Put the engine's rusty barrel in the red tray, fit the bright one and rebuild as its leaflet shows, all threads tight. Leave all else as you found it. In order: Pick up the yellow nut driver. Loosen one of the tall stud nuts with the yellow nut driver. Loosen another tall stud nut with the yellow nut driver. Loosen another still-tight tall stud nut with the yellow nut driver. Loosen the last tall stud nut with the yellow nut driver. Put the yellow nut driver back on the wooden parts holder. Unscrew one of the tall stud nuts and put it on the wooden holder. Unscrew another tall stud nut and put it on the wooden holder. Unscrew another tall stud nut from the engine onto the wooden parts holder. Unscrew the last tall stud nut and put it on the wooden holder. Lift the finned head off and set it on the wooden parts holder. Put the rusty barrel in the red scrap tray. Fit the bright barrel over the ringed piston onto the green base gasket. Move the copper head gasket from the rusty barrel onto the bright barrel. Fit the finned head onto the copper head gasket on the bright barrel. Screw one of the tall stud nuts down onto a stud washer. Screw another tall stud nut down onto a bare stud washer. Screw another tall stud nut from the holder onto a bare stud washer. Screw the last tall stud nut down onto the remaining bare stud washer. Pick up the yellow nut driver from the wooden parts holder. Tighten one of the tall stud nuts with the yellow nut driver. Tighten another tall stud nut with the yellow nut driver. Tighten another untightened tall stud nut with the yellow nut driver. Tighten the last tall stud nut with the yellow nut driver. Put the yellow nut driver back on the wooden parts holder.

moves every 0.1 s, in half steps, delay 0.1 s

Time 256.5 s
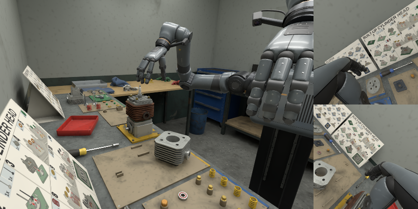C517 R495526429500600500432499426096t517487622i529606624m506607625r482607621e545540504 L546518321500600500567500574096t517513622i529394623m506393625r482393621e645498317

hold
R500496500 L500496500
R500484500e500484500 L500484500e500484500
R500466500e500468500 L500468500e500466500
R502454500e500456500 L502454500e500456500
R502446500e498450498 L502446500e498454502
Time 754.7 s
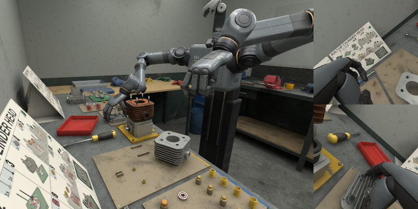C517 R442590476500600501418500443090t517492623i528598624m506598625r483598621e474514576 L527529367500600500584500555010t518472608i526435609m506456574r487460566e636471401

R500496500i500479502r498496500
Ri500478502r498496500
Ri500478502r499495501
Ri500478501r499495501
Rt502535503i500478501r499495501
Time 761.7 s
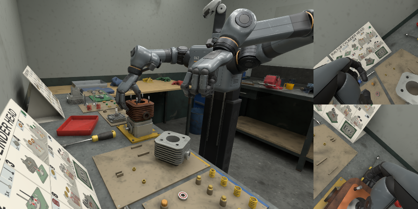C517 R470558433521597515420526446043t517517623i526577625m506577624r485577621e467508530 L527529367500600500584500555010t518472608i526435609m506456574r487460566e636472401

hold
hold
hold
Rt500505500i499495500m500495500r501494500
Rt500511500i499489500m500489500r501488500
Rt500511500i499488500m500488500r501487500
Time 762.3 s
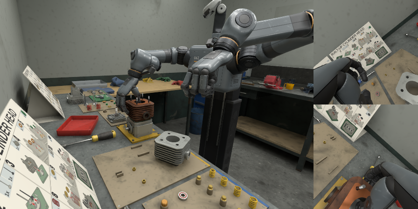C517 R470561433521597515420526446034t517522623i526572625m506572624r485572621e468510531 L527529367500600501584500555010t518472608i526435609m506456574r487460566e636472401

Rt500510500i499488500m500488500
R502500502t500509500i499494500m500495500r501494499
R504504504500500498500t500499500i499494500m500494500
Rt501519495i499488497m500493498
Rt504537485i498478491m500487495r500497500
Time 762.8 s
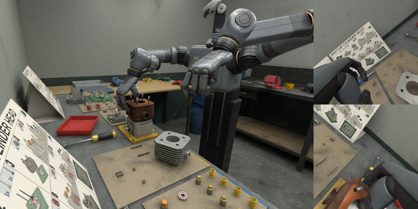C517 R469559433521597513419525446022t517524624i525563625m506563625r486563621e467509531 L527530367500600501584500555010t518472608i526435609m506456574r487460566e636472401

Rt506548476i498473487m500485493
Rt506545478i498476489
Rt505543480i498478491m500487495r501493497
Rt505541481
Rt505538484i498479492r500495498
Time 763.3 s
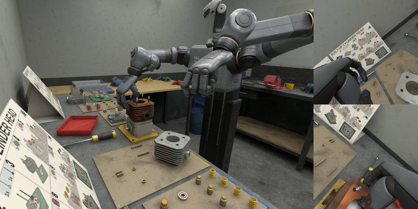C517 R469558433520597512419524446017t516528624i525560624m506563625r486561621e467509531 L527529367500600500584500555010t518472608i526435609m506456574r487460566e636472401

Rt504533487i498482493m500488496r500496499
Rt504530490i499484495m500490497r500497499
Rt503526492i499486496m500491497r500498499
R506516503t503522493i499488496m500492497r500498500
R506514503t503520495i499490497m500493498r500499500
R506514503505500494500t502520495i499492497m500494498
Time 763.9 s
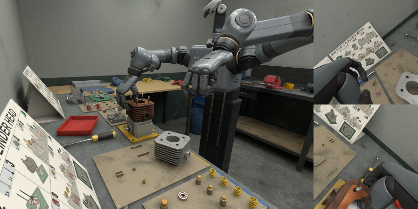C517 R469558432520597512419524446019t517525624i525560624m506562625r486561621e467509531 L527529367500600500584500555010t518472608i526435609m506456574r487460566e636472401

R508512505t502526493i499490497m500493498r500497499
R508508505505498494500t503530491i499487496m500492497
R508506503505498494500t503532489i499486495
R508504503505500494500t503531489
R508502503505500494500t503528490i499486495m500490496
